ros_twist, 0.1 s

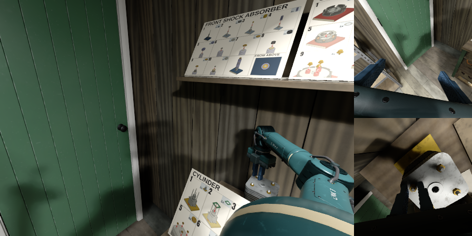R 203 -777 232, 0 0 -100, -88 48 0, 20. L 418 265 499, 68 -51 -53, -73 -55 -41, 110. Base. Head -50 17. Camera 89 -71 692, 62 -73 -29, -76 -64 0

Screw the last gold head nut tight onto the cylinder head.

right_twist: {linear: {x: -0.001, y: 0.001, z: -0.004}, angular: {x: 0.00, y: -0.01, z: 2.01}}
right_gripper: {position: 0.020}
left_twist: {linear: {x: 0.000, y: 0.000, z: 0.000}, angular: {x: 0.00, y: 0.00, z: 0.00}}
left_gripper: {position: 0.110}
cmd_vel: {linear: {x: 0.000, y: 0.000}, angular: {z: 0.00}}
head: {pan: 0.00, tilt: 0.00}
